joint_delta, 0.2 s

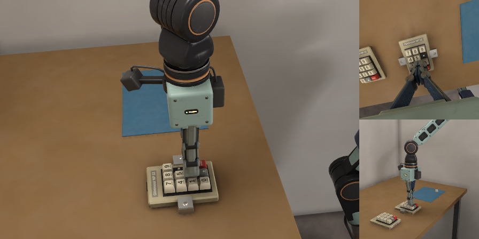R joints -3 52 23 86 -24 46 34, 561 182 50, 0 1 -100, 2 -100 -1, 0. Torso joints 426. Base. Camera 592 695 590, -3 -76 -65, -100 7 -4

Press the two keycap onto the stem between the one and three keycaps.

R498489497509502501504521 T499
